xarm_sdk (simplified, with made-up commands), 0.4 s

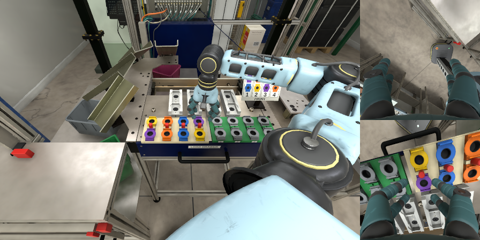R 359 -395 77, 0 0 -100, 81 58 0, 45, tips 19 -31 131, 19 30 131, -19 30 131, -19 -30 131. L 328 464 448, 0 0 -100, 0 -100 0, 112, tips 19 66 131, 19 -66 131, -19 -66 131, -19 66 131. Base. Head -42 48. Camera 110 -53 505, 50 -45 -75, -67 -74 0
right.set_servo_cartesian([359.0, -395.2, 77.5, -179.8, -0.1, 125.7])
right.set_gripper_position(341)
right.move_thumb(18.6, -30.6, 130.8)
right.move_index(18.6, 30.3, 131.2)
right.move_middle(-18.6, 30.3, 130.8)
right.move_ring(-18.6, -30.3, 130.8)
left.set_servo_cartesian([327.7, 464.3, 447.9, 180.0, 0.1, 0.0])
left.set_gripper_position(850)
left.move_thumb(18.6, 66.1, 131.1)
left.move_index(18.6, -66.1, 131.0)
left.move_middle(-18.6, -66.1, 131.0)
left.move_ring(-18.6, 66.1, 131.0)
base.move(0.0, 0.0, 0.0)
head.move(-41.9, 48.1)

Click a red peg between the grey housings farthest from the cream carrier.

right.set_servo_cartesian([363.3, -387.5, 63.6, -179.8, -0.2, 137.9])
right.set_gripper_position(342)
right.move_thumb(18.6, -30.9, 130.8)
right.move_index(18.6, 31.0, 131.0)
right.move_middle(-18.6, 30.6, 130.8)
right.move_ring(-18.6, -30.6, 130.9)
left.set_servo_cartesian([327.6, 464.0, 448.0, 180.0, 0.0, 0.0])
head.move(-41.8, 48.0)
